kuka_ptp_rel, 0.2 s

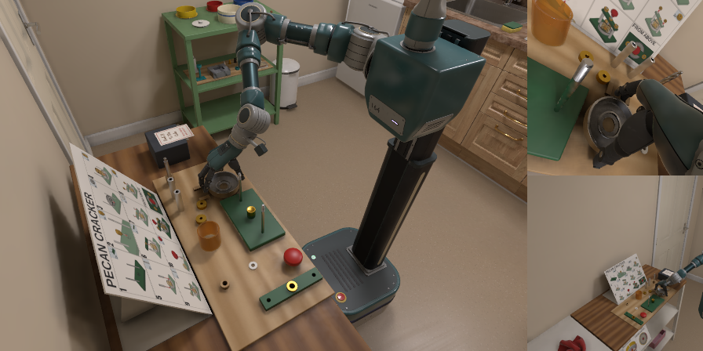R joints 98 49 -124 118 -142 59 -85, 522 -146 34, 1 0 -100, 100 -6 1, 96, tips 15 -12 123, 24 106 124, 7 106 125, -10 40 66, -21 39 60. Torso joints 719. Base. Camera 728 528 746, -32 -64 -70, -90 44 2

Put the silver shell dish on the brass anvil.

PTP_REL {A1 -0.09, A2 0.08, A3 -0.06, A4 0.04, A5 -0.19, A6 -0.03, A7 0.08}
